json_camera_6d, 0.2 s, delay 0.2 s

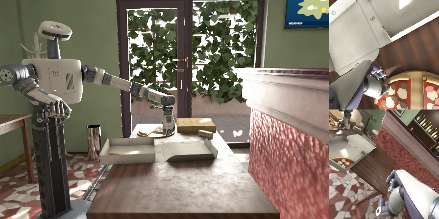R -413 50 849, 9 98 19, 99 -11 6, 28, tips 16 17 107, 16 77 108, 6 44 74, -9 40 66, -21 39 60. L -3 151 1485, -16 65 75, -21 -76 61, 9, tips 15 -35 124, 22 -59 125, 4 -58 125, -12 -53 122, -27 -56 109. Base. Camera 1282, -1 -98 -18
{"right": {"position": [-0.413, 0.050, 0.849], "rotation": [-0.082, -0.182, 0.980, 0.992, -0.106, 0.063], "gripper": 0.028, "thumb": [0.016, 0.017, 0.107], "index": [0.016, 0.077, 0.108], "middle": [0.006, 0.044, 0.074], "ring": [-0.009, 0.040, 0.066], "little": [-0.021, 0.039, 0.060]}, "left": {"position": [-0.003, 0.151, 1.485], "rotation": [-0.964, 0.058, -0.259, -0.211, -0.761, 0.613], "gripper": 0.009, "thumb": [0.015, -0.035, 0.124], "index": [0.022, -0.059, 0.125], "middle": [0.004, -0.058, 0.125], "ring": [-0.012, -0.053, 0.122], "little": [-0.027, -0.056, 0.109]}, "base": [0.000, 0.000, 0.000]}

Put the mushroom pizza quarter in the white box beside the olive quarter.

{"right": {"position": [-0.413, 0.050, 0.849], "rotation": [-0.082, -0.181, 0.980, 0.992, -0.106, 0.063], "gripper": 0.029, "thumb": [0.016, 0.016, 0.106], "index": [0.016, 0.077, 0.107], "middle": [0.006, 0.044, 0.074], "ring": [-0.010, 0.040, 0.066], "little": [-0.021, 0.039, 0.059]}, "left": {"position": [-0.003, 0.140, 1.483], "rotation": [-0.965, 0.057, -0.258, -0.209, -0.763, 0.612], "gripper": 0.000, "thumb": [0.016, -0.049, 0.119], "index": [0.021, -0.049, 0.122], "middle": [0.004, -0.054, 0.124], "ring": [-0.012, -0.053, 0.122], "little": [-0.027, -0.056, 0.109]}, "base": [0.000, 0.000, 0.000]}
